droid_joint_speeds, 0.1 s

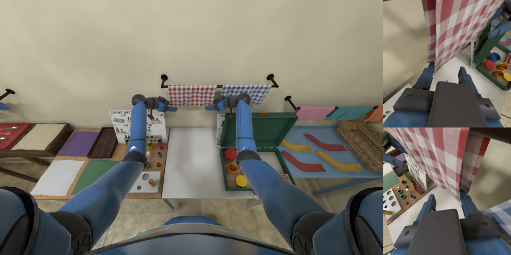R joints 6 41 71 47 -80 -56, 789 -120 395, 46 68 -57, 82 -57 0, 60. L joints 6 40 73 47 -81 -56, 782 127 392, 47 -67 -57, -82 -58 1, 60. Torso joints 820. Base. Head 0 50. Camera 152 0 961, 62 0 -78, 0 -100 0

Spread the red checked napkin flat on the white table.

[-0.02, -0.01, 0.02, -0.03, 0.01, 0.02, 0.36, -0.01, 0.00, 0.01, -0.03, 0.00, 0.02, 0.36, 0.000, 0.000, 0.000, 0.00, 0.00, 0.00]
